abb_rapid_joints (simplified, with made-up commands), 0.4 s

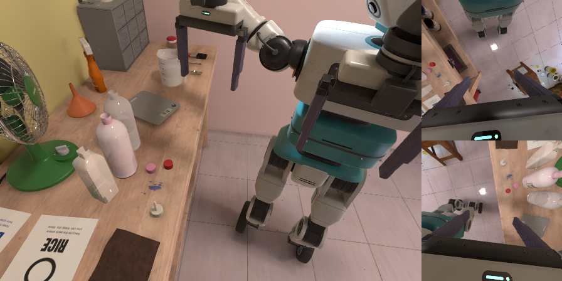R joints 28 122 8 121 -44 104 -149, 243 -367 315, 0 0 -100, 0 -100 0, 128. L joints 129 3 -91 79 -52 98 -102, 370 -46 315, 0 0 -100, 0 100 0, 128. Torso joints 383. Camera 708 -153 601, -65 -28 -71, -43 90 4
T_ROB_R: MoveAbsJ [27.9,122.2,8.1,120.6,-44.2,104.4,-149.2], v10, fine, tool0;
T_ROB_R: g_MoveTo 128.0;
T_ROB_L: MoveAbsJ [128.7,3.5,-91.5,79.3,-52.0,97.6,-102.0], v10, fine, tool0;
T_ROB_L: g_MoveTo 128.0;
Set_torso [383.3];

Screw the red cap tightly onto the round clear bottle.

T_ROB_R: MoveAbsJ [28.5,121.5,5.5,121.5,-46.0,103.1,-146.4], v40, fine, tool0;
T_ROB_R: g_MoveTo 88.0;
T_ROB_L: MoveAbsJ [128.7,3.4,-91.5,79.2,-52.0,97.7,-102.0], v10, fine, tool0;
